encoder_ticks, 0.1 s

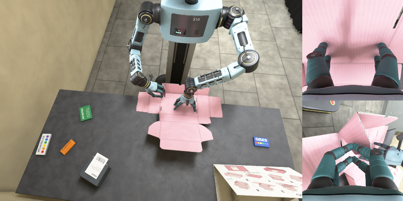R joints -3 22 -8 112 63 -91 -71, 374 -117 807, -2 67 -74, -2 74 67, 0, tips 18 -4 129, 19 5 129, -19 3 130, -19 -6 129. L joints 82 20 -115 95 70 -62 -6, 437 47 767, 13 0 -99, -1 100 0, 112, tips 19 66 131, 19 -66 131, -19 -66 131, -19 66 131. Torso joints 691. Base. Camera 961 -89 1807, -47 -8 -88, -12 99 -3
2011,2295,1960,3319,2759,1008,1244,0,18,-4,129,19,5,129,-19,3,130,-19,-6,129,2979,2274,734,3128,2847,1344,1983,112,19,66,131,19,-66,131,-19,-66,131,-19,66,131,691,0,0,2048

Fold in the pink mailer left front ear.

2014,2300,1967,3316,2768,1002,1240,0,18,7,123,19,-13,118,-19,-14,118,-19,10,119,2972,2263,725,3118,2836,1344,1987,101,19,62,133,19,-56,134,-19,-66,131,-19,66,131,690,0,0,2048
